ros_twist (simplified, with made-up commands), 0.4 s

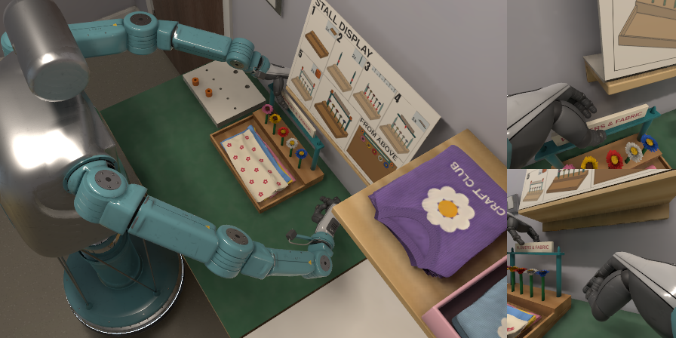R 598 -381 111, 32 77 -56, 88 -2 48, 0, tips 21 44 80, 18 47 124, 6 44 75. L 672 -103 217, 1 -58 -82, -100 -3 1, 37, tips 15 -21 124, 21 -73 125, 4 -73 125. Base. Camera 61 -820 1399, 28 42 -86, 85 -53 2

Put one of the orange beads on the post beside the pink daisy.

right_twist: {linear: {x: 0.000, y: 0.000, z: 0.000}, angular: {x: 0.00, y: 0.00, z: 0.00}}
right_gripper: {position: 0.000}
right_thumb: {thumb_x: 0.000, thumb_y: 0.000, thumb_z: 0.000}
right_index: {index_x: 0.000, index_y: 0.000, index_z: 0.000}
right_middle: {middle_x: 0.000, middle_y: 0.000, middle_z: 0.000}
left_twist: {linear: {x: -0.018, y: 0.059, z: 0.073}, angular: {x: 0.00, y: 0.00, z: 0.00}}
left_gripper: {position: 0.037}
left_thumb: {thumb_x: 0.000, thumb_y: 0.000, thumb_z: 0.000}
left_index: {index_x: 0.000, index_y: 0.000, index_z: 0.000}
left_middle: {middle_x: 0.000, middle_y: 0.000, middle_z: 0.000}
cmd_vel: {linear: {x: 0.000, y: 0.000}, angular: {z: 0.000}}
